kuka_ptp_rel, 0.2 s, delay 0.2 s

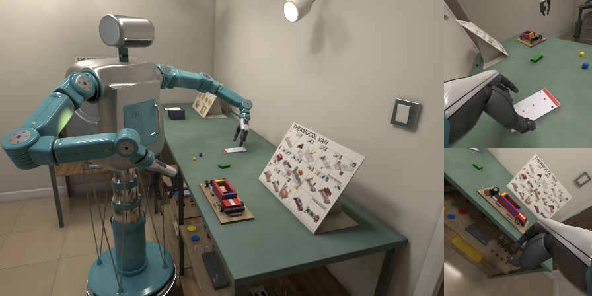R joints 34 63 -35 113 74 -60 -11, 446 -271 114, 0 0 -100, 69 72 0, 8, tips 16 30 124, 15 63 125, 7 44 75. L joints 57 78 -81 61 143 -68 -77, 368 508 53, -24 -25 -94, -72 70 0, 49, tips 15 -3 124, 15 -90 126, 6 -44 74. Torso joints 362. Base. Camera 972 -956 600, -40 85 -35, 90 44 4

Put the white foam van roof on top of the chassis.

R: PTP_REL {A1 0.04, A2 -0.08, A3 -0.02, A4 -0.27, A5 0.13, A6 0.01, A7 -0.23}
R: GRIP(8.1)
L: PTP_REL {A1 0.09, A2 -0.07, A3 -0.01, A4 0.03, A5 -0.14, A6 0.04, A7 0.17}
L: GRIP(49.3)
SET_base({forward 0.2, left -0.5, turn_left 0.00})
